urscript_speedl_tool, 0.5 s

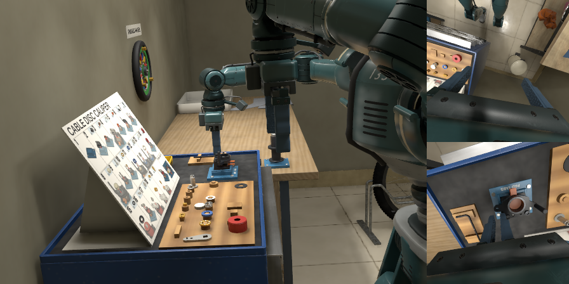R -21 402 1407, 0 100 1, -7 1 -100, 12. L 87 203 772, 0 100 0, 1 0 -100, 110. Base. Camera 466, -2 26 97, 100 8 0

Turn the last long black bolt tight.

speedl(in_tool([-0.029, -0.010, -0.001, 0.00, 0.00, 0.00]), a=5) # right
rq_move(225) # right
speedl(in_tool([0.000, 0.000, 0.000, 0.00, 0.00, 0.00]), a=5) # left
rq_move(0) # left
set_base([0.000, 0.000, 0.000])
